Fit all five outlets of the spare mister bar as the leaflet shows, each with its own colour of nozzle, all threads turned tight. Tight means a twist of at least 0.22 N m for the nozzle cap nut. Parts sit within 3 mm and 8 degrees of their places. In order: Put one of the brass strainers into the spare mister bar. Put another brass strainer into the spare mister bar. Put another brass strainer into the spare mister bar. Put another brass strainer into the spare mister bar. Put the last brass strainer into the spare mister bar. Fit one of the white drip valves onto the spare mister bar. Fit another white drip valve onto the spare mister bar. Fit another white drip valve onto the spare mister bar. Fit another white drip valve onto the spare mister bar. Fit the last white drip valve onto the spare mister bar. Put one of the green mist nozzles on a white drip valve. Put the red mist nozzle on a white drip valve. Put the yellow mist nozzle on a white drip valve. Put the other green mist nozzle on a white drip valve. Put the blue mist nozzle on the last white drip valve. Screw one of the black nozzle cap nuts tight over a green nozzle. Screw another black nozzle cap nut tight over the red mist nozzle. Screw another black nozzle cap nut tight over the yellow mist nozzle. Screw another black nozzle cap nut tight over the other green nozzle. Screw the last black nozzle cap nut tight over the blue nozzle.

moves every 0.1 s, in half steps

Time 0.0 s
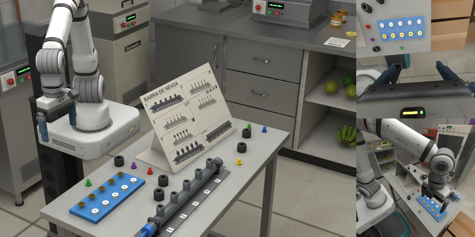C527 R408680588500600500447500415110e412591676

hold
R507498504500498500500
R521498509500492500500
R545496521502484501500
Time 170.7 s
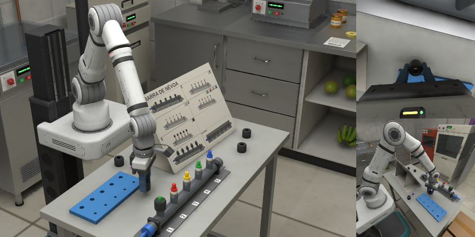C527 R472734593500600500481500402034e441607648

R520434475500414500500
R529436464501410498500
R537444458501410498500
R542454452500410500500
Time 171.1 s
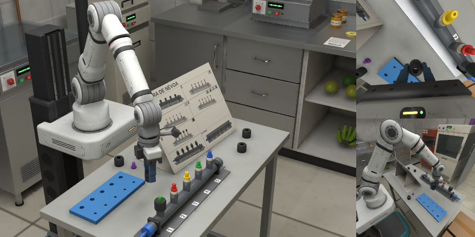C527 R478721586500600501543501410034e441606650

R546460447498410499500
R547462446500410497500
R547464446501410498500
R546466447500410500500
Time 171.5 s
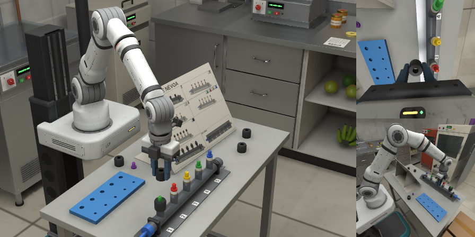C527 R488713574500600501589500455034e445611645

R542472449498410499500
R536480457498416499500
R528492466500426500500
R518510481500446500500
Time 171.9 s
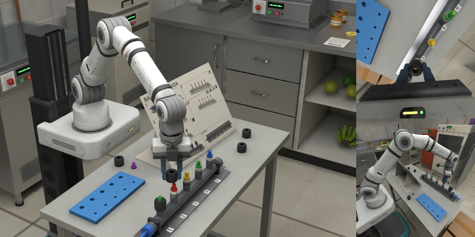C527 R495709565499600500599501513034e449617639

R508524491501466498500
R501526498500482497500
R500518500498494499500
R500510500
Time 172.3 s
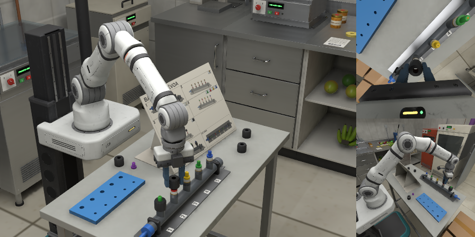C527 R496713564500600500596500529034e450619638

hold
hold
R499500502
hold
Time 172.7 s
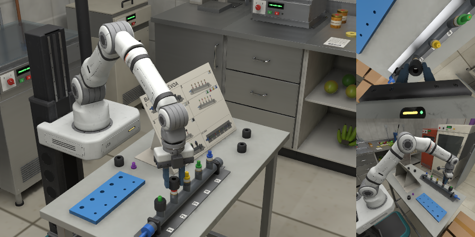C527 R496714564500600500596500529034e451619637

hold
hold
R500502500
R500504500
R500508500
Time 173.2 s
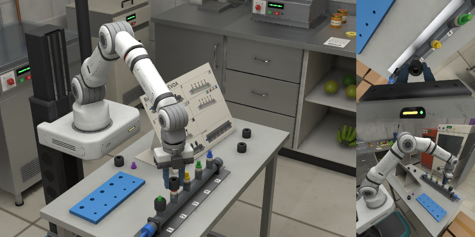C527 R496715564500600500596500529034e451619637

R499510502
R499512502
R500512500
R500512500
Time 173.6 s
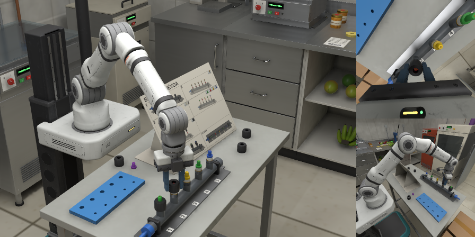C527 R496717564500600500596500529034e451620637

R500512500
R500510500
R500510500
R500512500
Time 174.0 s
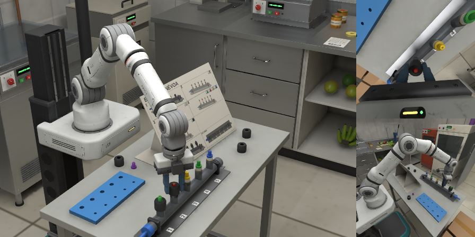C527 R496720564500600500596500529034e451621636

R499510502
hold
hold
R498502499500550500500
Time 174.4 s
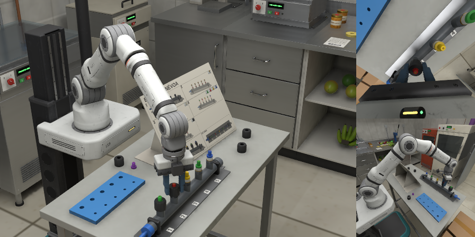C527 R496720564500600500596500526034e452621636

R498502499500598500500
R498502499499622502500
R500502500499624502500
R500502500499626502500
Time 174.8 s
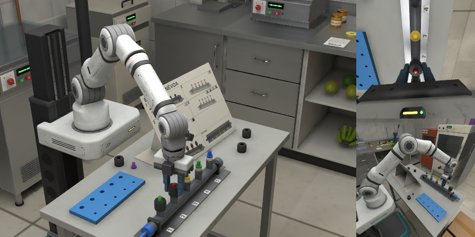C527 R496720564500600500583500444034e452621636

R500502500502624501500
R500502500502624501500
R500502500500624503500
R500502500500624503500
